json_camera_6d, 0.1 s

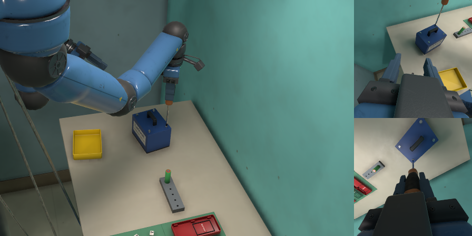R -24 -83 1428, -8 77 63, 7 -62 78, 30. L -279 -169 1548, 77 55 31, -20 68 -71, 55. Base. Camera 1076, 9 -77 -63
{"right": {"position": [-0.024, -0.083, 1.428], "rotation": [-0.994, -0.113, 0.004, 0.074, -0.625, 0.777], "gripper": 0.030}, "left": {"position": [-0.279, -0.169, 1.548], "rotation": [0.603, -0.483, -0.635, -0.199, 0.680, -0.706], "gripper": 0.055}, "base": [0.000, 0.000, 0.000]}

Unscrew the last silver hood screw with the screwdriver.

{"right": {"position": [-0.024, -0.082, 1.430], "rotation": [-0.901, 0.209, -0.379, -0.424, -0.600, 0.678], "gripper": 0.000}, "left": {"position": [-0.279, -0.169, 1.548], "rotation": [0.603, -0.483, -0.635, -0.199, 0.680, -0.706], "gripper": 0.055}, "base": [0.000, 0.000, 0.000]}
